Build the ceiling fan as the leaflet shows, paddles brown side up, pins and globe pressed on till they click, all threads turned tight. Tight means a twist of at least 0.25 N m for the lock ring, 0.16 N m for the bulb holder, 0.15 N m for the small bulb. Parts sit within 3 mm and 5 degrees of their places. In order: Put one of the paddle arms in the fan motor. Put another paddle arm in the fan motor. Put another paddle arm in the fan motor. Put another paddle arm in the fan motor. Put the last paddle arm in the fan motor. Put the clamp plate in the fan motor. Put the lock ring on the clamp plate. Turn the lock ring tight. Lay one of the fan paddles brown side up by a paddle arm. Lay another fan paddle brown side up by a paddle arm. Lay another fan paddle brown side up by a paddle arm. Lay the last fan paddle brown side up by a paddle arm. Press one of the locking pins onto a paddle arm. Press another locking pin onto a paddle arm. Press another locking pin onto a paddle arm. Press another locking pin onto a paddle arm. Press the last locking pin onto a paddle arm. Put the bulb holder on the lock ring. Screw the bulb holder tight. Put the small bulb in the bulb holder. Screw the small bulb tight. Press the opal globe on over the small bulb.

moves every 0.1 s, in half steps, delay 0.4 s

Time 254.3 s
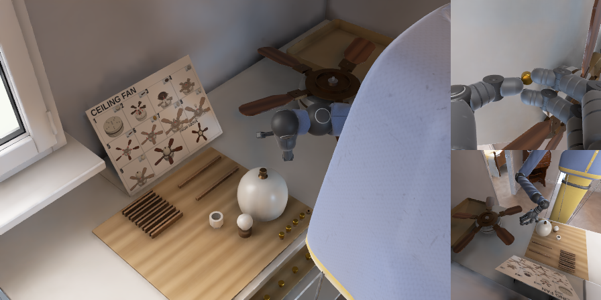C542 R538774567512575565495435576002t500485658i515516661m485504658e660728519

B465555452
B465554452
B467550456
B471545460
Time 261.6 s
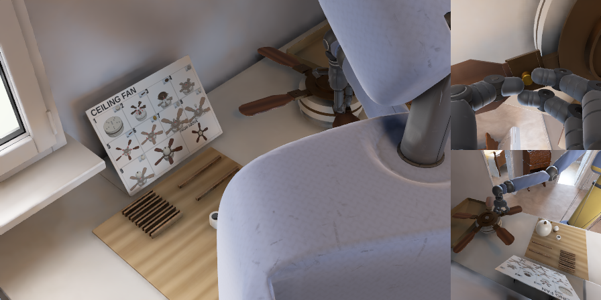C542 R588769602521598505531488594000t500486659i515516660m485499655e598704469

R504516496
hold
hold
R498514496499500486500t500525481i500474486
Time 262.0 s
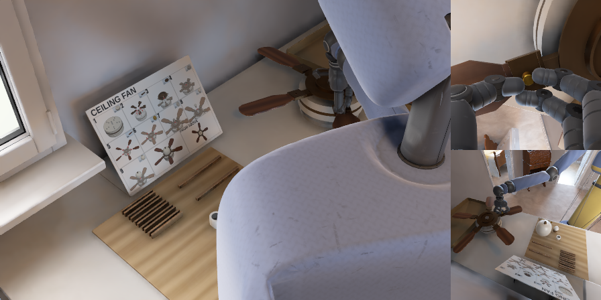C542 R588770602521598507531487594000t500487659i515517660m485497655e598705469

R496514496498500474500
R498512496496502480500
Rt500523483i500472484m500489492
R504504496500500498500
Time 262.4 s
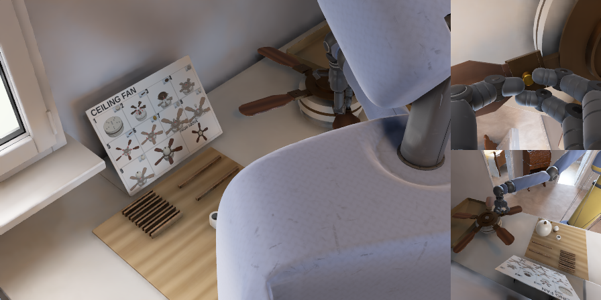C542 R588770602521598507531487594000t500487659i515517660m485497655e598705469

hold
hold
R506506495503500508500
R508504495503500516500
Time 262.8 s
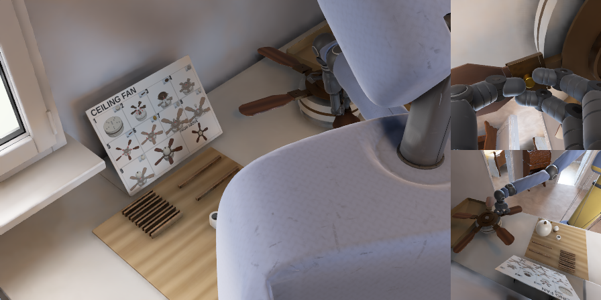C542 R588771602532594505530484594000t500488658i515517661m485497655e598702471

R508504495503500512500
hold
hold
R502500496
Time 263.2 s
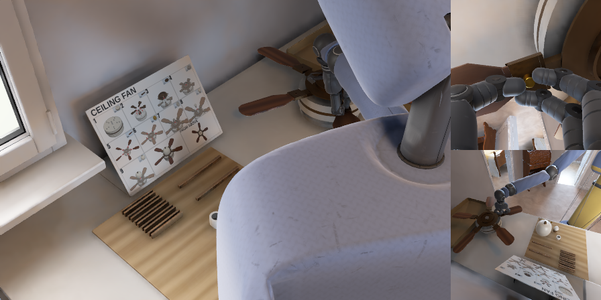C542 R588771602532595506529484594000t500488658i515517662m485497655e599703470

R500494496
hold
Rt500523483i500471482
hold
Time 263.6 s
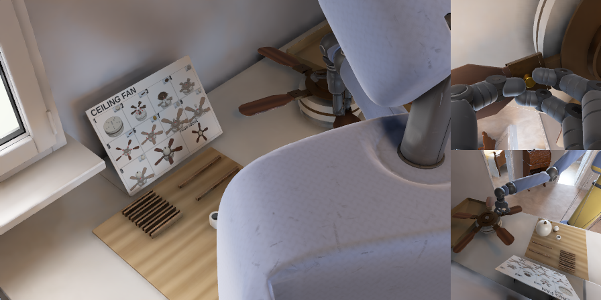C542 R588771602525597509530484594000t500488658i515517662m485497655e599706468

hold
Rt500512492i500484492m500494496
Rt500500499i500499500m500499500
Rt500498500i500501500m500501500
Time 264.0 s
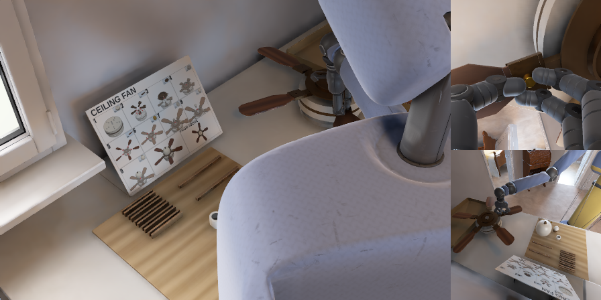C542 R588771602525596508530484594000t500489658i515517662m485497656e599706468

Rt500497500i500503500m500503500
Rt500496500i500505500m500504500
Rt500493500i500508499m500513501
Rt500493500i500508498m500518503
Ri500502498m500517503
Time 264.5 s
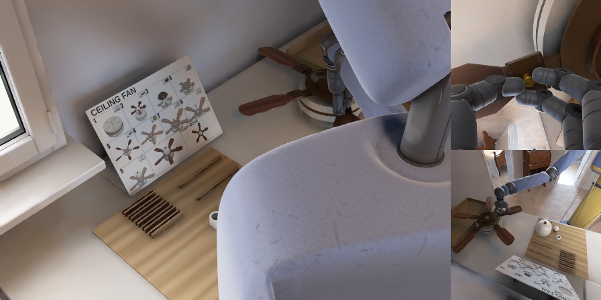C542 R588771602525596508530484594000t500487659i515518663m485498656e599706468

Ri500497499
Ri500494499
Rm500503501
hold
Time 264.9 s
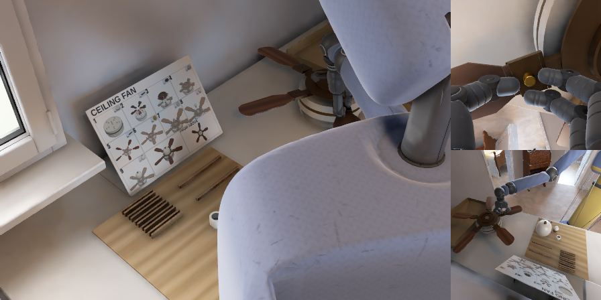C542 R589771601525596508530484594013t500481659i515525662m485508657e599706468

hold
R496474496
R492454497
R492448497
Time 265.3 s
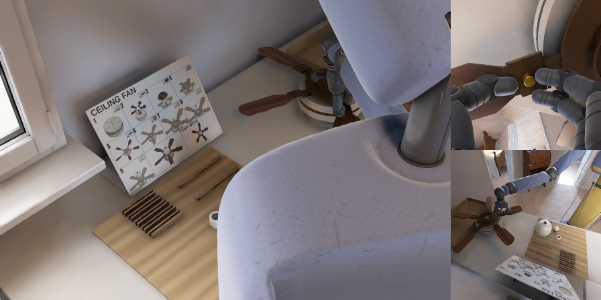C542 R588771601525596508530484594019t500478659i515521660m485519660e599706468

R496452496
R498468496
hold
hold
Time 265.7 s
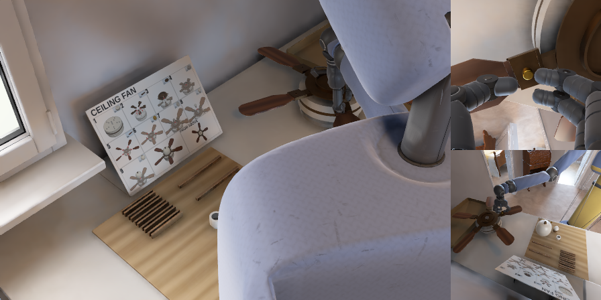C542 R587765601525596508530484594019t500478659i515520660m485520660e599706468

hold
hold
hold
Re501482514
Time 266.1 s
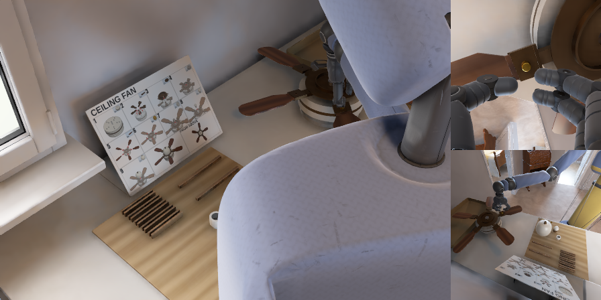C542 R587760601525596508530484594019t500478659i515520660m485520660e599706468

hold
R500496498e504472520
Re504468522
Re504466524
Re504464524
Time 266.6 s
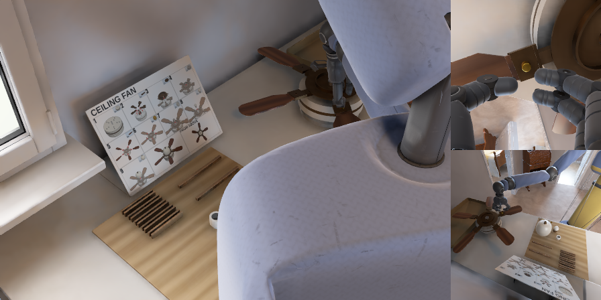C542 R587760601525596508530484594019t500478659i515520660m485520660e599705468

Re504460526
Re504456528
Re507454530
Re507450532
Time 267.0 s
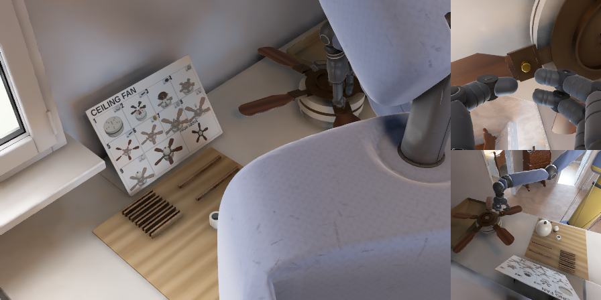C542 R587760601526596509530484594019t500478659i515520660m485520660e600702471

Re507446532
Re507442532
R496494496e507438534
Re507438532
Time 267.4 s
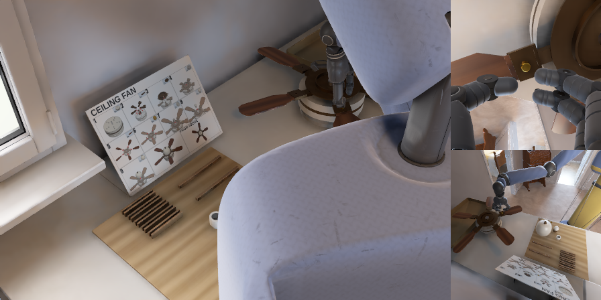C542 R587761601526596509530484594019t500478659i515520660m485520660e601696475

Re505436532
Re503436530
Re498440526
Re494442525
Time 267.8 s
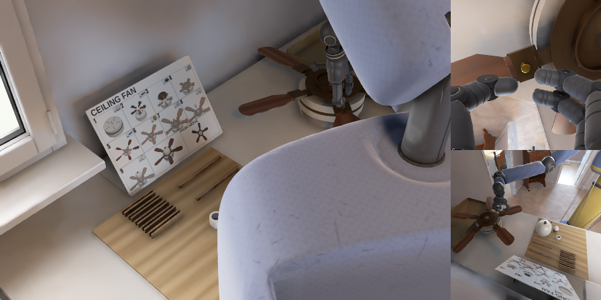C542 R587761602526596509530483594019t500478659i515520660m485520660e602687480

R497494494e494444523
Re488448519
Re483450518
Re479456516
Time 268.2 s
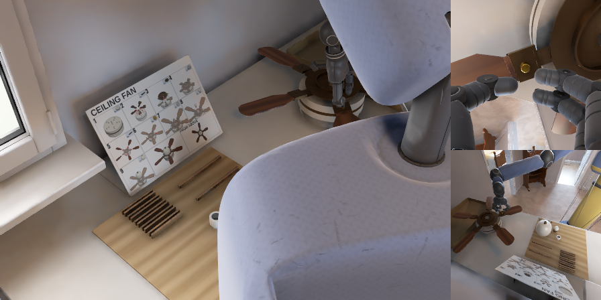C542 R587761602526596509530483594019t500478659i515520660m485520660e603676485

Re475458514
Re471456515
Re469460513
R497494494e467466511
